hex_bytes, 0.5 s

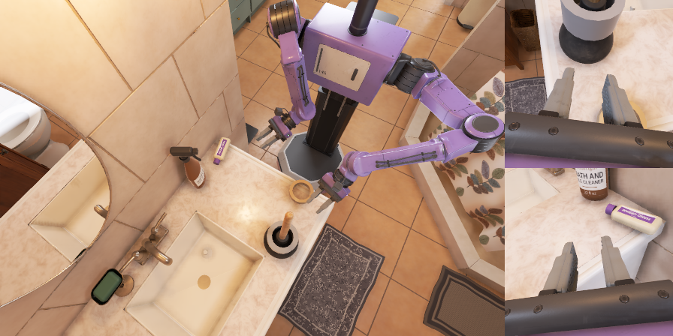R -12 904 516, -81 41 -42, -46 0 89, 32. L 177 885 242, -59 66 -47, -61 1 79, 38. Camera 1958, -5 91 40, 100 5 0

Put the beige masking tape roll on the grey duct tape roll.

8018017FB800800800A674E09A36A46DE81A8CD990
